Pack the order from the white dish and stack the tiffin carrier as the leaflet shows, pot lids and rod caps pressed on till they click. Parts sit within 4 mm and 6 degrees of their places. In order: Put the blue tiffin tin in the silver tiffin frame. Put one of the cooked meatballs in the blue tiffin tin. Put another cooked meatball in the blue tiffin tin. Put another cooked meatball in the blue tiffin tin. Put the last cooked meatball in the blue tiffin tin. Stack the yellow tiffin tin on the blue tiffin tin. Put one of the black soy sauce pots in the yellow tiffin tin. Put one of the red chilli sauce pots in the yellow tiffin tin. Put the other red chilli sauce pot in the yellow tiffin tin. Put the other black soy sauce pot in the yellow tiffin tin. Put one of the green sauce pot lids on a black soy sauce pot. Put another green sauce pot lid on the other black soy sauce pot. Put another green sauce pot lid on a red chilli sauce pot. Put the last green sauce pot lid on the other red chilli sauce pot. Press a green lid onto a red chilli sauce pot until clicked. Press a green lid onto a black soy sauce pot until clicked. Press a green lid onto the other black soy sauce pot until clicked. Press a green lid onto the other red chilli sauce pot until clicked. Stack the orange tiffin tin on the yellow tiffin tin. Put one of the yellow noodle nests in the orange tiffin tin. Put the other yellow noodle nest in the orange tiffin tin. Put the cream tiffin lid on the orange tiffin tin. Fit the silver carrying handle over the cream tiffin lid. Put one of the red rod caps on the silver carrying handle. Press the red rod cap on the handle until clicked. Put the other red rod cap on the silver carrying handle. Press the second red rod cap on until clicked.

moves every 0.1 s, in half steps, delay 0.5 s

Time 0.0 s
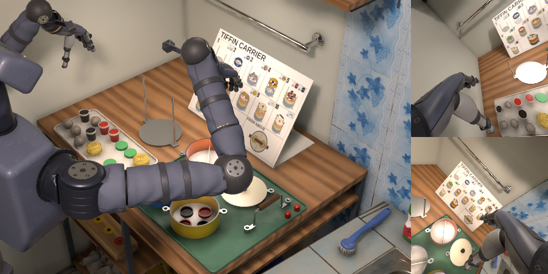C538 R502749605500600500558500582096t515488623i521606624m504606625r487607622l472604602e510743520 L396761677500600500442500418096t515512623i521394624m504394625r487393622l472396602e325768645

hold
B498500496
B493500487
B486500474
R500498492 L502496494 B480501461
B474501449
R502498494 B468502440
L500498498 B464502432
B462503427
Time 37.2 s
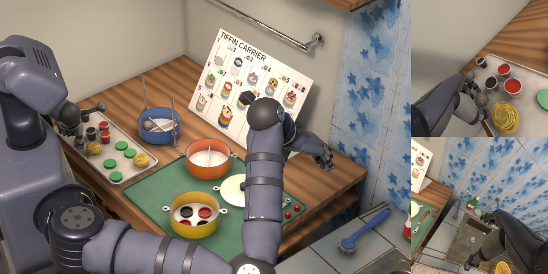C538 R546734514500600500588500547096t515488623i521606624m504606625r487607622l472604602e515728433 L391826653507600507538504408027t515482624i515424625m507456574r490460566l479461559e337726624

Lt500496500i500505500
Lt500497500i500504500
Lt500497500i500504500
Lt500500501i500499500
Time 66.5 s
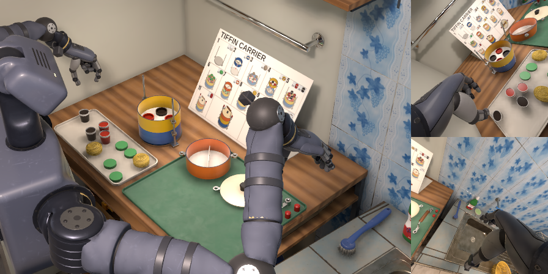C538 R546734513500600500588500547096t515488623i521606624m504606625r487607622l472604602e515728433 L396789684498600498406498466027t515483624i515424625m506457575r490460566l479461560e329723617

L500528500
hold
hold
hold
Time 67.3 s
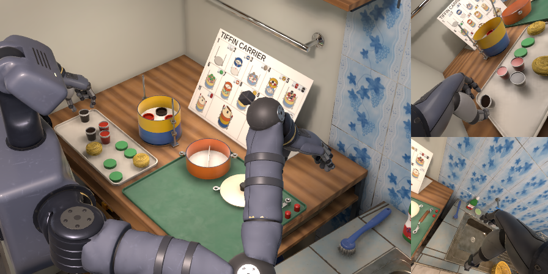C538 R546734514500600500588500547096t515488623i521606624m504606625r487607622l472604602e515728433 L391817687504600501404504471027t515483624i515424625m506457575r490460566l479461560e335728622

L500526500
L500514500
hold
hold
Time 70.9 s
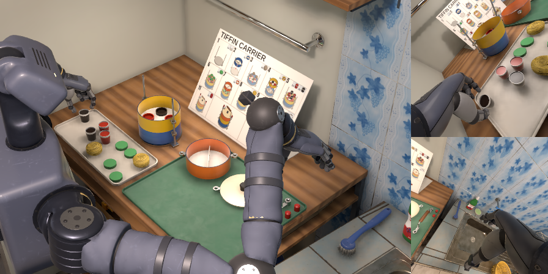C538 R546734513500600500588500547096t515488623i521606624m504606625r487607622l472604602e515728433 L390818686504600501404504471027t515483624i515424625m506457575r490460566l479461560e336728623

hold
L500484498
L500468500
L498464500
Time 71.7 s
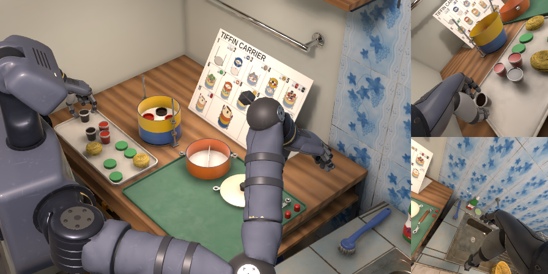C538 R546734514500600500588500547096t515488623i521606624m504606625r487607622l472604602e515728433 L391821687504600501404504472027t515483624i515424625m506457575r490460566l479461560e339728624

hold
L500516500
L500530500500498502500
L500534502
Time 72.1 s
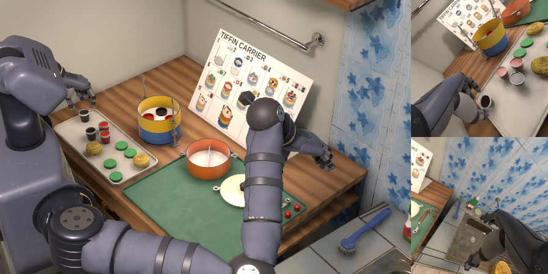C538 R546734513500600500588500547096t515488623i521606624m504606625r487607622l472604602e515728433 L390816687504600501404504472027t515483624i515424625m506457575r490460566l479461560e335728622

L500528502
L500516500
hold
hold
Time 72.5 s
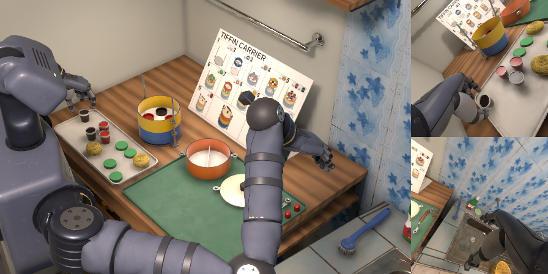C538 R546734513500600500588500547096t515488623i521606624m504606625r487607622l472604602e515728433 L390818686504600501404504472027t515483624i515424625m506457575r490460566l479461560e336728623

hold
L502482500
L500466500
L498466500e477500483
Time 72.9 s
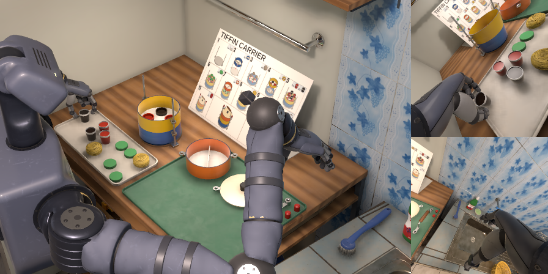C538 R546734514500600500588500547096t515488623i521606624m504606625r487607622l472604602e515728433 L390823687503600501404503471027t515483624i515424625m506457575r490460566l479461560e340728625

L500474498e483504489
L500484500
hold
hold
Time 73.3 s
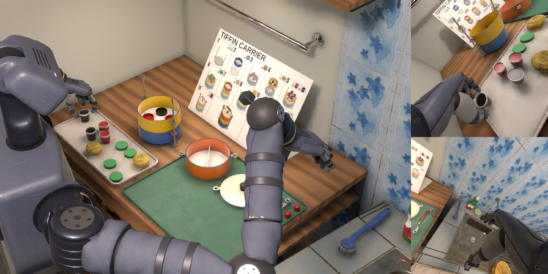C538 R546734514500600500588500547096t515488623i521606624m504606625r487607622l472604602e515728433 L391821687503600501404503471027t515483624i515424625m506457575r490460566l479461560e339728624

hold
L500516498
L500532498500502498500
L502534500
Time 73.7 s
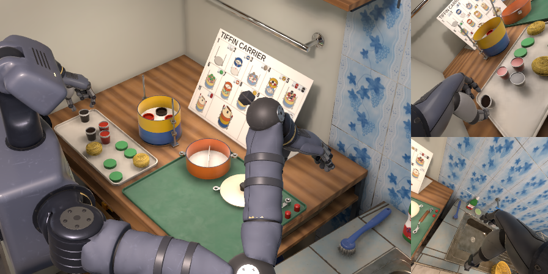C538 R546734513500600500588500547096t515488623i521606624m504606625r487607622l472604602e515728433 L390816687503600501404503471027t515483624i515424625m506457575r490460566l479461560e335728622

L502528502
L500516502
hold
hold
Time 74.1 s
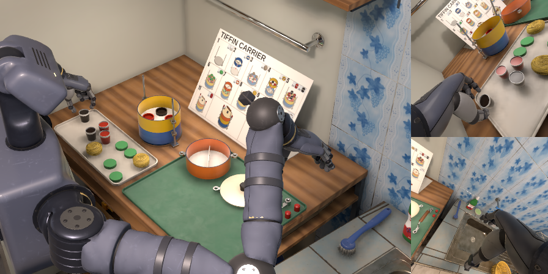C538 R546734513500600500588500547096t515488623i521606624m504606625r487607622l472604602e515728433 L390819686503600501404503472027t515483624i515424625m506457575r490460566l479461560e335729622

hold
hold
Lt500495500i500504500
hold
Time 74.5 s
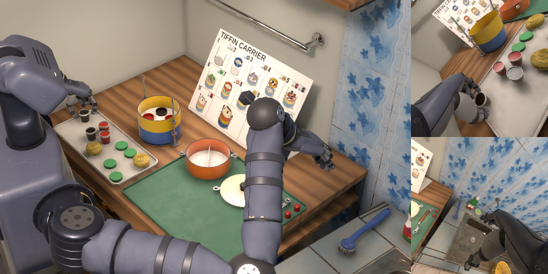C538 R546734514500600500588500547096t515488623i521606624m504606625r487607622l472604602e515728433 L391823687504600501404504472027t515483624i515424625m506457575r490460566l479461560e339729625

Lt500495500i500504500
Lt500496500i500504500
Lt500496500
Lt499496500i499504500
Lt499500500i499501500
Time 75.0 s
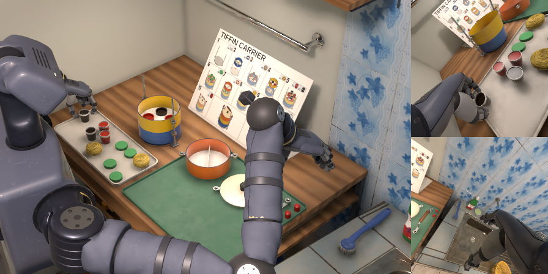C538 R546734514500600500588500547096t515488623i521606624m504606625r487607622l472604602e515728433 L391823687504600501404504472024t515480624i515426625m506457575r490460566l479461560e339729625

Lt500495499i500504499m500500499r500500499l500500499
Lt501490497i502509498m500500497r500500497l500500497
Lt501485496i502513497
L500484498t501487497m500500497r500500497l501500497
L500456498t501487497i501514497m500500497r500500497
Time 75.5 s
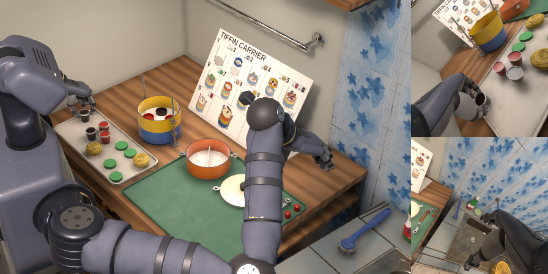C538 R546734514500600500588500547096t515488623i521606624m504606625r487607622l472604602e515728433 L391823687504600501404504472017t515475625i515430625m506457575r490460566l479461560e339729625

L514436489500502500500m500500497r500500497l501499498
L539434474500510500500m500500497r500500497l500500498
L560442461500516500500
L574452454500516500500m500500497r500499497l500500498
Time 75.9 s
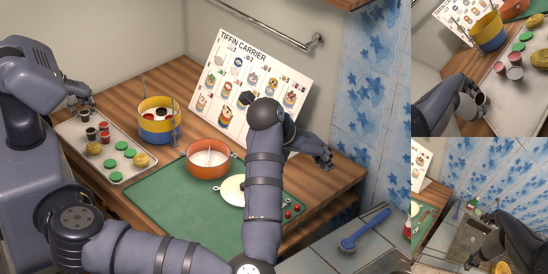C538 R546734514500600500588500547096t515488623i521606624m504606625r487607622l472604602e515728433 L391823687504600501404504472015t515473624i515430625m506457572r490460564l479461557e339729625

L580460450500516502500
L582464448500518500500m500500497l500499498
L582464448498518500500r499499499
L582462448498518500500
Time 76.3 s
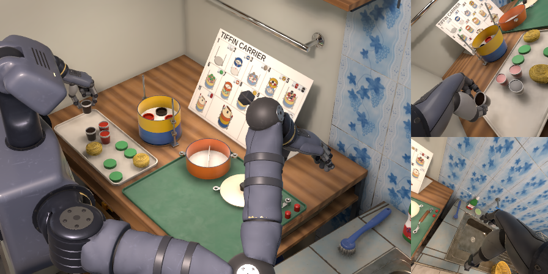C538 R546734513500600500588500547096t515488623i521606624m504606625r487607622l472604602e515728433 L396811683504600501403504477015t515474624i515431625m506456568r491460560l479461554e333728621

L584464448500518500500m500499499r499499499l500499499
L584466450500518500500
L588466456500518498500
L590470464500518498500m500499499r500498499
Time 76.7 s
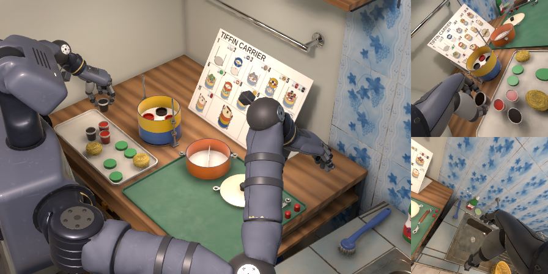C538 R546734514500600500588500547096t515488623i521606624m504606625r487607622l472604602e515728433 L413802672503600501401503489015t515474624i515431625m506456565r491459558l479460552e334726621

L593480480500518500500
L596496499498518500500
L581524510500516500500
L549558510500512500500
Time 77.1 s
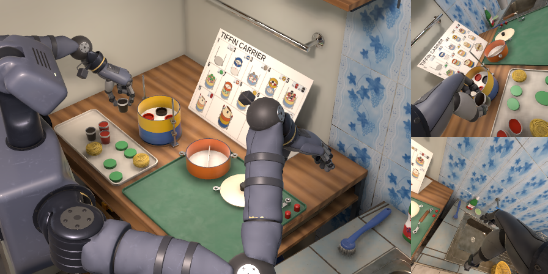C538 R546734514500600500588500547096t515488623i521606624m504606625r487607622l472604602e515728433 L431794661503600500400503503015t515474624i515431625m506456563r490458556l478459551e339725625

L520570505500508500500
L504562504
L498542502
Le504498502
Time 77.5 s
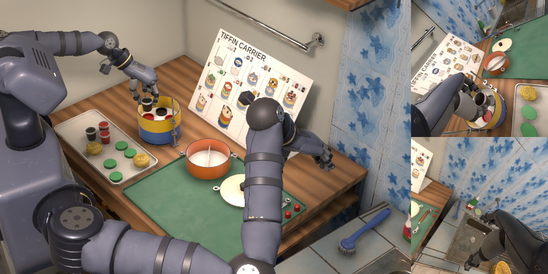C538 R546734513500600500588500547096t515488623i521606624m504606625r487607622l472604602e515728433 L451792658503600499401503516016t515474624i515431625m506455562r490457556l478459551e354726632

L500502498
hold
hold
L500512500
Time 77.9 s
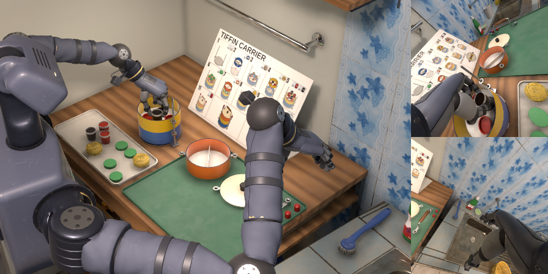C538 R546734514500600500588500547096t515488623i521606624m504606625r487607622l472604602e515728433 L455805660503600499402503521016t515474624i515431625m506455562r490457556l478459551e364730635

L500522500
L500518498
hold
hold
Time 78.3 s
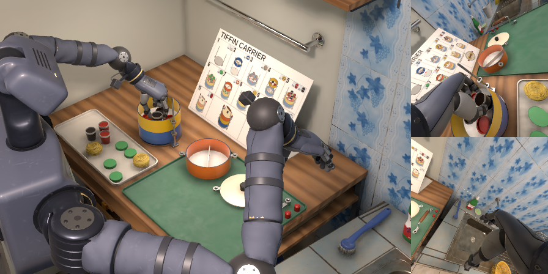C538 R546734513500600500588500547096t515488623i521606624m504606625r487607622l472604602e515728433 L455806659503600499402503521016t515474624i515431625m506455562r490457556l478459551e365729635

hold
Lt500490498i502510498
Lt500497499i501503499
Lt500501500i500499500
